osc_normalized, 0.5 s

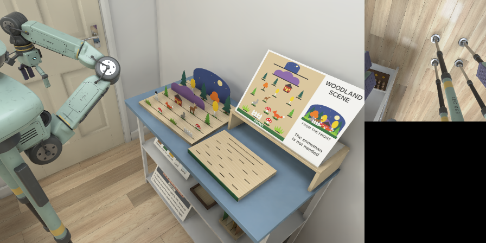R 413 254 270, 0 0 -100, 0 -100 0, 120. Base. Camera -34 -761 824, 65 42 -63, 55 -84 1

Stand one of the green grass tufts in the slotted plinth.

[0.000, 0.000, 0.000, 0.000, 0.000, 0.000, -1.00, 0.115, 0.031, -0.043]
